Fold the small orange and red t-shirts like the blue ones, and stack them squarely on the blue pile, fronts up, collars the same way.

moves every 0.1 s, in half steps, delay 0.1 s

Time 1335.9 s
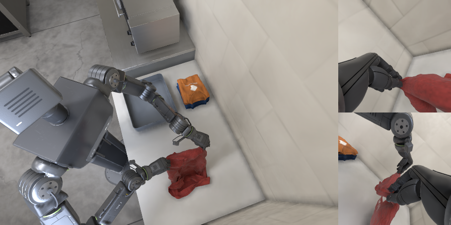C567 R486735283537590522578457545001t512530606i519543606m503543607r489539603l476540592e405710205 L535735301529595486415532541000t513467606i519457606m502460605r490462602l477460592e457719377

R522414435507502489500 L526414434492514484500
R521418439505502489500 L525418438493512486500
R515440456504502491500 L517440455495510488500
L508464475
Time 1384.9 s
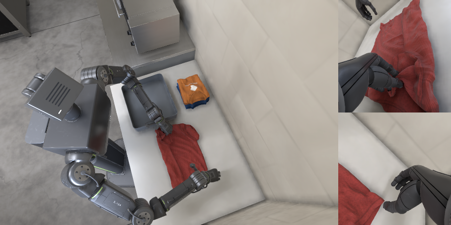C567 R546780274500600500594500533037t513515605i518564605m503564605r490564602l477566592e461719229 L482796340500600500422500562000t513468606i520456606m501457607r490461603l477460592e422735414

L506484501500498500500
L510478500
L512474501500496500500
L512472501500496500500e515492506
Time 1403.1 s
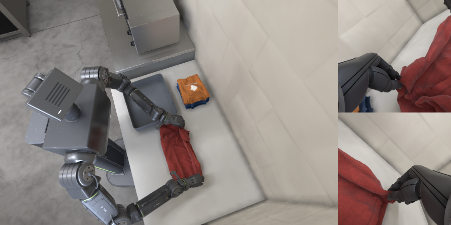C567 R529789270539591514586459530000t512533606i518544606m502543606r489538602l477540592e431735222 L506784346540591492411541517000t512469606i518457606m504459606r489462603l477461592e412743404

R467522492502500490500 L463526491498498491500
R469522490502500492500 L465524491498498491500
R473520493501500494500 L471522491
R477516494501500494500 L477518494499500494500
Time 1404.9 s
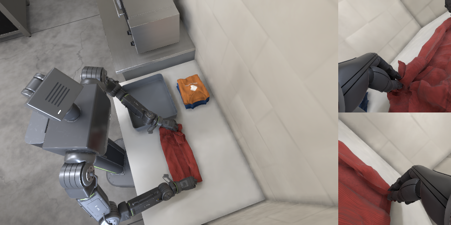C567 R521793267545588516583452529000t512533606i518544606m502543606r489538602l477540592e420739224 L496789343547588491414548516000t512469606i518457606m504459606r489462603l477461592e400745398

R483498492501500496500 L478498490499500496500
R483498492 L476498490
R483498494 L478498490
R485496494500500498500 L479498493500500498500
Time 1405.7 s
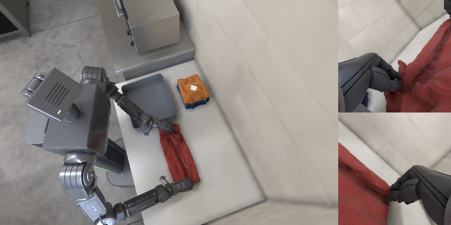C567 R518793265547587516582450529000t512533606i518544606m502543606r489538602l477540592e415739223 L491788340549587491415550516000t512469606i518457606m504459606r489462603l477461592e394746396

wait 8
R498500501
R498502501500500502500 L500504500
R498506501499500504500 L502510500500500502500
R498508501 L504514499501500504500
R500510502499500506500 L504516499501500506500
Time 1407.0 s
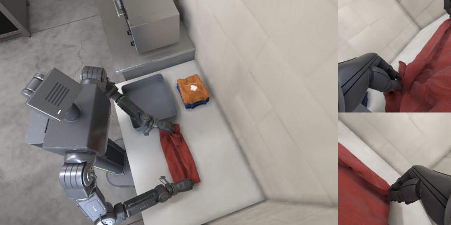C567 R518793265546587516582451529000t512533606i518544606m502543606r489538602l477540592e415739223 L491789340548587491415549516000t512469606i518457606m504458606r489462603l477461592e394746396

L504512499
hold
hold
hold
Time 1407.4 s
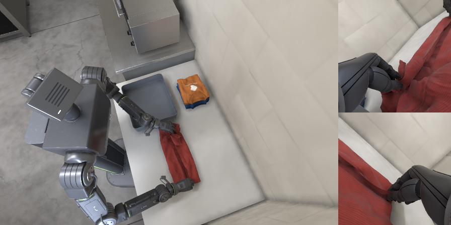C567 R518795265544588516583453529000t512533606i518544606m502543606r489538602l477540592e416739223 L492791340546588491413547516000t512469606i518457606m504458606r489462603l477461592e396746395

hold
Rt503526489i499486494m502493496r500501500l500502500 L498500501t504475489i498514494m500508496r500499500l499498500
Rt502511495i500498498m501502498r499509501l498508501 Lt502489495i499502498m499498498r499492500l498492501
Rt502492499i501511500m500514500r499517501l498521501 Lt501506499i500488500m500485499r499483501l499481501
Rt503484499i502516500m501516500r499520500l500518500 Lt502514499i500482499m500482499r500480500l500482501
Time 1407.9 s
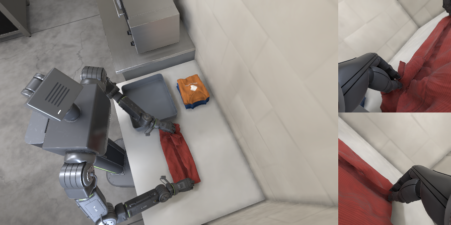C567 R518795265544588516584453529001t511534605i517546606m502548605r489547603l475549593e417739223 L492791340546588491413547516001t511468604i518454606m503454605r489454603l475452593e396746395

Rt502481499i501518499m501515500r501514499l502514499 Lt501518500i500482499m501483499r500485500l502486499
Rt500489499i501510499m501507499r501508499 Lt500511500i500490500m501491500r501491499
Rt500496500i501503500l501504499 Lt500504500i500497500m501497500l501496499
Ll500497500
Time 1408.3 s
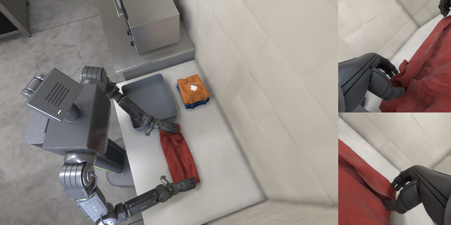C567 R518795265544588516583453529032t513517604i518562605m503561605r489561602l477562592e416739223 L492791340546588491413547516033t513483604i518438605m504438605r489439602l477439592e396746395

Ri500499500 Li500501500
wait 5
R498498501 L498496500
R498494500498500501500 L498492500501500502500
R498486500497500503500 L498486500501502504500
R499478498497500505500 L498480501502502507500
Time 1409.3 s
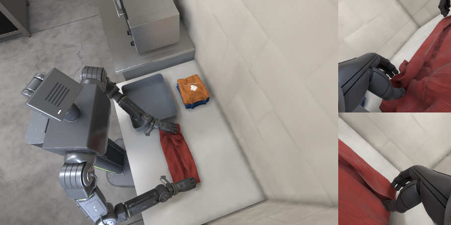C567 R518794265544589515584454529032t513517605i518561605m503561605r489562602l477564592e417739222 L492790340546589491413547517032t513483604i518439605m504438605r489438602l477436592e397746396

R499470498498500510500 L498472501502502509500
R499462498497500512500 L498464501503502511500
R501456496495500513500 L496454499502504515500
R499450496494500515500 L496448499502506517500
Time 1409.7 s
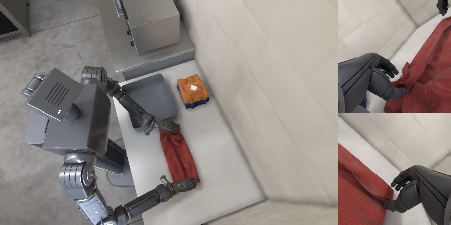C567 R517790265539591514586458530032t513517605i518561605m503561605r489562602l477564592e419734217 L492786340541591492411542518032t513483604i518439605m504438605r489438602l477436592e400745400

R499452496494500515500 L496450499502506517500e541486535
R499466498 L496466499e531490524
Le519494513
hold
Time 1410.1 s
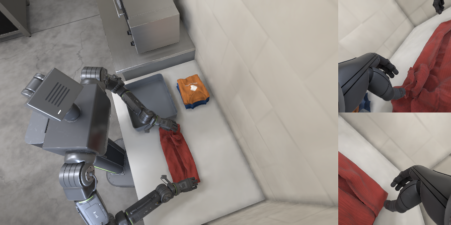C567 R518784264533594511588465531032t513517605i518561605m503561605r489562602l477564592e422730212 L491780339534594492409535521032t513483604i518439605m504438605r489438602l477436592e404743404

hold
hold
L500500498502506500500t500502500i500497500m500497500r500498500l500497500
L505500495503514503500t500504500i500496500m500496500r500496500l500496500
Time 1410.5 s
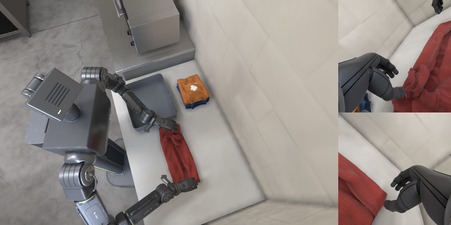C567 R517783264532594511589466531032t513517605i518561605m503561605r489562602l477564592e423729212 L491779339533594492408534521032t513483604i518439605m504438605r489438602l477436592e405743405

L510500492506524508500r500497500
L517500490508532510500t500502500
L519500488507538512500
L521500489507542512500
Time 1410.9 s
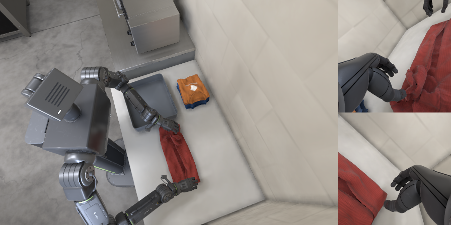C567 R518783264532594511589466531032t513517605i518561605m503561605r489562602l477564592e423729212 L493779338529595492411530533040t513487604i518435605m504434605r489434602l477432592e411741407

L519500488507544512500
L519502488509544513500
L519504490509544513500
L521504491509542513500
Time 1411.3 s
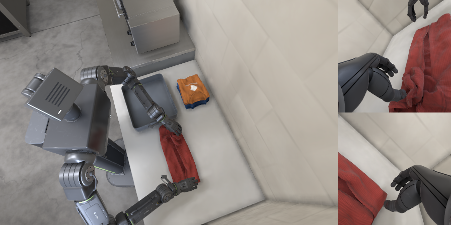C567 R518783264532594511589466531032t513517605i518561605m503561605r489562602l477564592e423729212 L496780336520597490419522554040t513487604i518435605m504434605r489434602l477432592e423736413

L521504491507542512500
L521504491507542512500
L521506491509542515500
L521508491509542513500
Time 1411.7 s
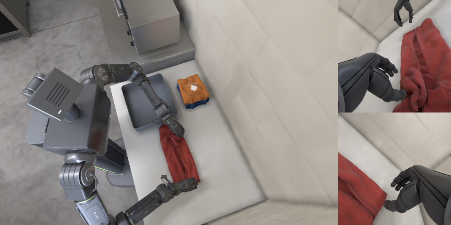C567 R518783264532594511589466531032t513517605i518561605m503561605r489562602l477564592e423729212 L500781334511599492434513574040t513487604i518435605m504434605r489434602l477432592e438727415

L521510491509544513500
L523512491510544511500
L523518491510544509500e571464472
L523526489509542506500e562472464
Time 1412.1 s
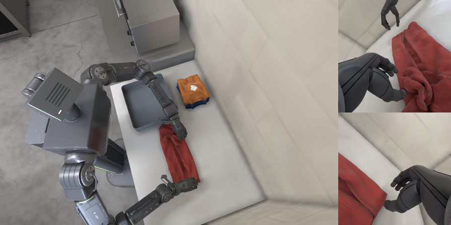C567 R518783264532594511589466531032t513517605i518561605m503561605r489562602l477564592e423729212 L503784332503600496453505588040t513487604i518435605m504434605r489434602l477432592e449721413

L518536492509536504500
L512540495505530503500
L505540497
L500534500502510500500
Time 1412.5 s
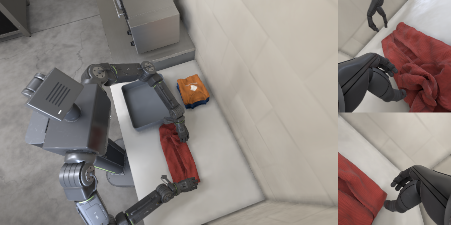C567 R518783264532594511589466531032t513517605i518561605m503561605r489562602l477564592e423729212 L505789331500600499468501595040t513487604i518435605m504434605r489434602l477432592e455720408

L498522500
hold
hold
hold
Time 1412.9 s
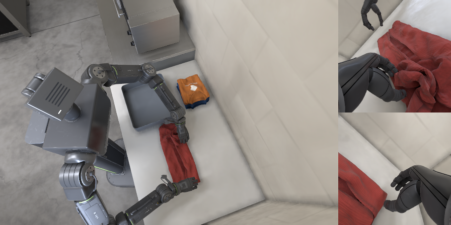C567 R518783264532594511589466531032t513517605i518561605m503561605r489562602l477564592e423729212 L506793331500600500471500596040t513487604i518435605m504434605r489434602l477432592e456721406

hold
Lt500498500i500501500m500501500r500501500
Lt500495500i500505500m500505500r500505500l500504500
Lt500495500
Lt500495500i500505500m500505500r500505500l500504500
Lt500496500i500505500m500505500r500505500l500505500
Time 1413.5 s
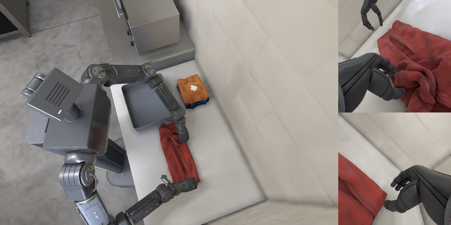C567 R518783264532594511589466531032t513517605i518561605m503561605r489562602l477564592e423729212 L506793331500600500471500596030t513482604i518440605m504439605r489439602l477436592e456721406

Lt500496500i500504500m500504500r500505500
Lt500496500i500505500m500505500r500505500l500505500
Lt500496500i500505500m500504500r500505500l500505500
Lt500496500i500505500m500504500r500505500l500505500
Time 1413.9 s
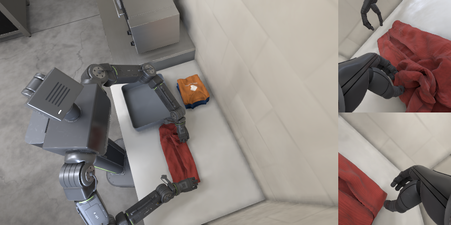C567 R518783264532594511589466531032t513517605i518561605m503561605r489562602l477564592e423729212 L506793331500600500471500596019t513477605i518446605m504445605r489446602l476442592e456721406

Lt500496500i500505500m500505500r500505500l500506500
Lt500496500i500505500r500505500l500506500
Lt500495500i500505500m500505500r500505500l500506500
Lt500495500i500505500m500505500r500505500l501506500
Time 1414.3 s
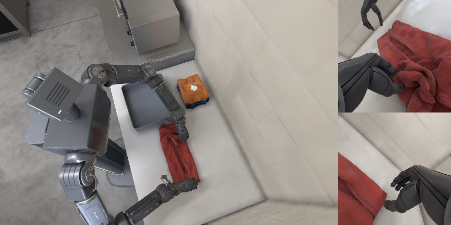C567 R518783264532594511589466531032t513517605i518561605m503561605r489562602l477564592e423729212 L506793331500600500471500596010t513473605i518451605m504450605r489451602l476449592e456721406

Lt500495500i500505500m499505500r500505500l501506500
Lt500495500i500506500m499505500r500506500l500506500
Lt500495500i500506499m500505500r500506500l500506500
Lt500495500i500506499m500505500r500505500l500505500
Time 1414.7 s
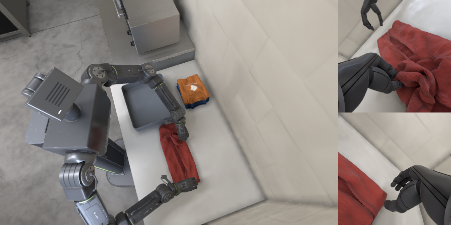C567 R518783264532594511589466531032t513517605i518561605m503561605r489562602l477564592e423729212 L506793331500600500471500596000t513468605i518457606m503457605r489459603l476457592e456721406

Lt500493500m500505500
Lt500492499m500504500
Lt501489497i499506498m501503499
Lt502478492i498511495m501507496
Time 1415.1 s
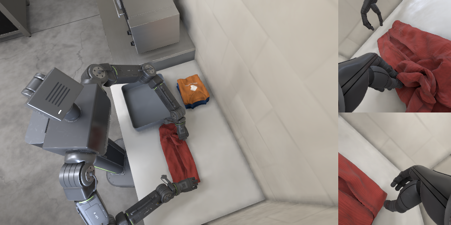C567 R518783264532594511589466531032t513517605i518561605m503561605r489562602l477564592e423729212 L506793331500600500471500596000t512468606i518458605m503459607r489461603l477460592e456721406

Lt503470488i497515493m501509495
Lt503470487i498516492
hold
Lt503473488
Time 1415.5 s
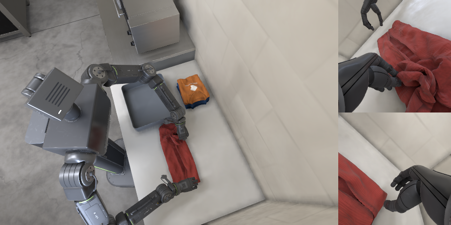C567 R518783264532594511589466531032t513517605i518561605m503561605r489562602l477564592e423729212 L506793331500600500471500596000t512464605i519457606m502461606r489462603l477460592e456721406

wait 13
L498492501
L496486501500498500500
L493476502500496500500
L489468503500494500500
L484464504500494500500
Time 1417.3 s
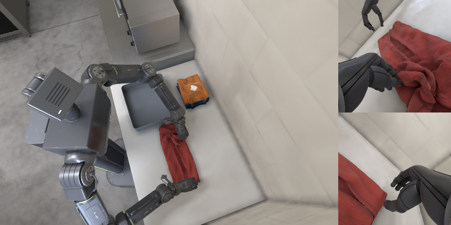C567 R518783264532594511589466531032t513517605i518561605m503561605r489562602l477564592e423729212 L505791331500600500470500595000t512464605i518457606m502461606r489462603l477460592e456720407

L481462503500492500500
L476464504500490500500
L472468504500490500500
L468472505500490500500
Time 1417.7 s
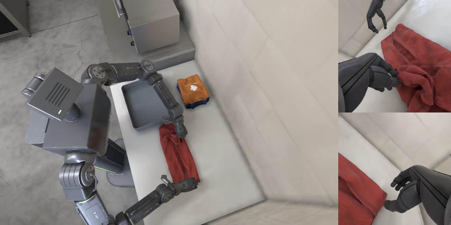C567 R518783264532594511589466531032t513517605i518561605m503561605r489562602l477564592e423729212 L502785332500600500465500594000t512464605i518457606m502461606r489462603l477460592e454718411

L466476504500490500500
L466482504500490500500
L472488504
L481492502
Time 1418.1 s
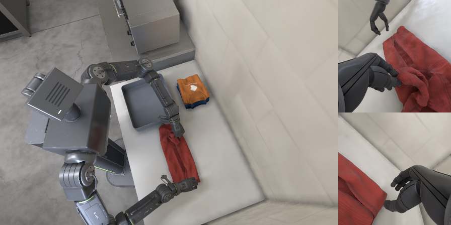C567 R518783264532594511589466531032t513517605i518561605m503561605r489562602l477564592e423729212 L498782333500600500461500592000t512464605i518457606m502461606r489462603l477460592e451718414

L491496502500498500500
hold
hold
L498498500
hold
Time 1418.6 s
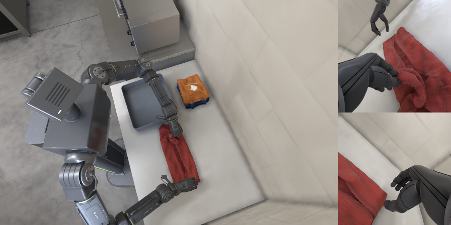C567 R518783264532594511589466531032t513517605i518561605m503561605r489562602l477564592e423729212 L496781333500600500459500591000t512464605i518457606m502461606r489462603l477460592e450718415

L496498499
L492496500501498496500
L485492501502496490500
L475486502504494483500
L467482500508492477500
L461484499509490471500
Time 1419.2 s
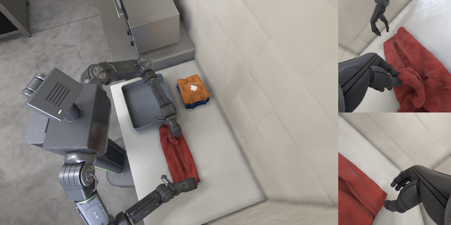C567 R518783264532594511589466531032t513517605i518561605m503561605r489562602l477564592e423729212 L494780333505600502457501590000t512464605i518457606m502461606r489462603l477460592e447720417

L457486498510488469500
L458490496508486467500
L456496495506486467500
L456502495506484468500
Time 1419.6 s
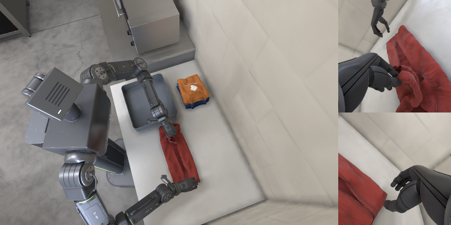C567 R517783264532594511589466531032t513517605i518561605m503561605r489562602l477564592e423729212 L489778333519598507453503588000t512464605i518457606m502461606r489462603l477460592e441723418

L456506495504484468500
L456512493503484470500
L459514492503486472500e444538484
L467516494504488476500
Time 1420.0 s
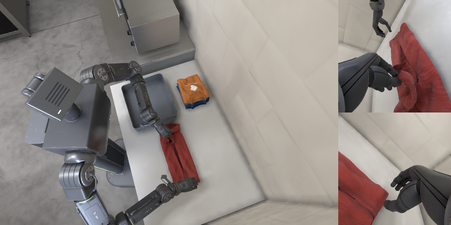C567 R518783264532594511589466531032t513517605i518561605m503561605r489562602l477564592e423729212 L483779332534593511447509584000t512463605i518456606m502461606r489462603l477460592e432730417

L475512494503490480500
L483508496
hold
hold
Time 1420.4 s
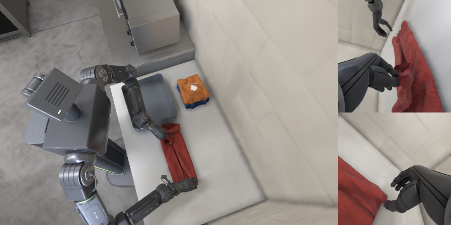C567 R518783264532594511589466531032t513517605i518561605m503561605r489562602l477564592e423729212 L479781331543589515443514581000t512463605i518456606m502461606r489462603l477460592e425734414

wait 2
L500500502
L500504502
L501508504
L502516507
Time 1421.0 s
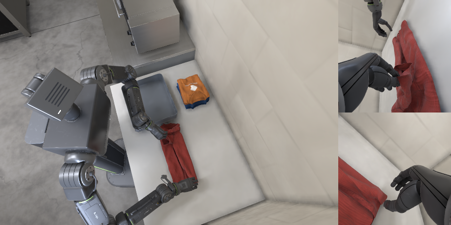C567 R518783264532594511589466531032t513517605i518561605m503561605r489562602l477564592e423729212 L479781331544588515443515581000t512463605i518456606m502461606r489462603l477460592e424734414

L504522509
L506526510
L508526510
L508526510500500502500
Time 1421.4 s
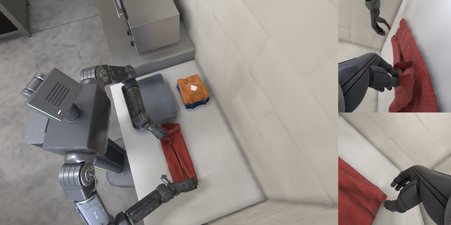C567 R518783264532594511589466531032t513517605i518561605m503561605r489562602l477564592e423729212 L480784332544588515443515581000t512463605i518456606m502461606r489462603l477460592e424734414

L508526508
L508528508499500504500
L508526508499500504500
L508524508499500504500
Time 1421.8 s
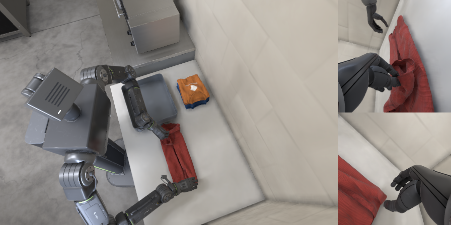C567 R518783264532594511589466531032t513517605i518561605m503561605r489562602l477564592e423729212 L481789333543589515443514581000t512463605i518456606m502461606r489462603l477460592e424735414

L504518507
L503510505
hold
hold
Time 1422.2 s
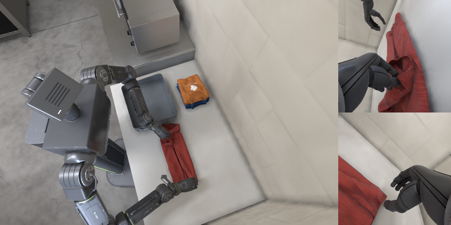C567 R518783264532594511589466531032t513517605i518561605m503561605r489562602l477564592e423729212 L482792334542590515443513581000t512463605i518456606m502461606r489462603l477460592e424735414

hold
Lt504475489i498517493m502507497
Lt502486494i499508496m501500498r499494501l498494501
Lt501505499i500494500m500488500r499486501l498486501
Lt501517499i500484500m501480500r500481500l500478500
